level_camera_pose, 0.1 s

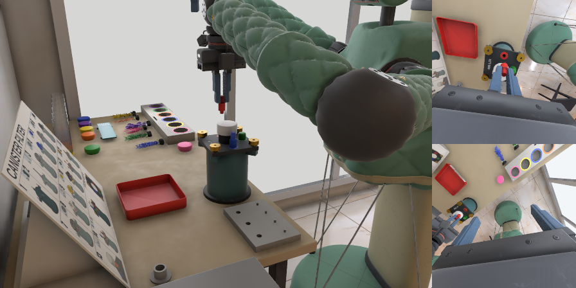R -63 22 1179, 0 100 0, -2 0 100, 110. L 12 230 897, 0 100 0, 94 0 33, 12. Base. Camera 481, 0 37 93, 100 1 0
R484506545500600500498500600110 L503558474500600500594500533012 B500500500

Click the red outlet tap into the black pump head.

L503567475500600500594500533000
